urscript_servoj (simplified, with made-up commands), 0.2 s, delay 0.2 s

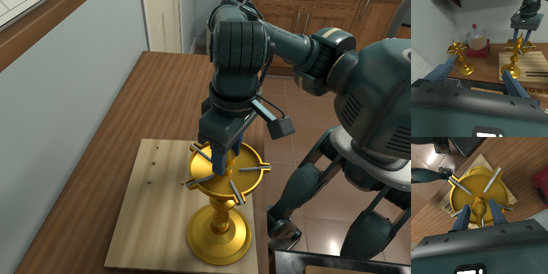R joints 119 19 -94 68 -67 106 -57, 507 -101 295, 0 -1 -100, 95 31 -1, 43. L joints 80 63 -16 131 -93 87 13, 385 219 419, 82 -44 -37, -56 -74 -37, 110. Torso joints 319. Base. Camera 740 126 667, -45 -55 -70, -79 62 1
right: servoj([2.0744, 0.3311, -1.6392, 1.1841, -1.1620, 1.8453, -0.9914])
right: rq_move(155)
left: servoj([1.3885, 1.1007, -0.2827, 2.2900, -1.6154, 1.5243, 0.2269])
left: rq_move(0)
set_torso([0.319])
set_base([0.000, 0.000, 0.0000])

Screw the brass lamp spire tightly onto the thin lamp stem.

right: servoj([2.0682, 0.3314, -1.6286, 1.1847, -1.1681, 1.8530, -1.9447])
left: servoj([1.3903, 1.0995, -0.2840, 2.2896, -1.6160, 1.5252, 0.2274])
set_base([0.000, 0.000, -0.0004])
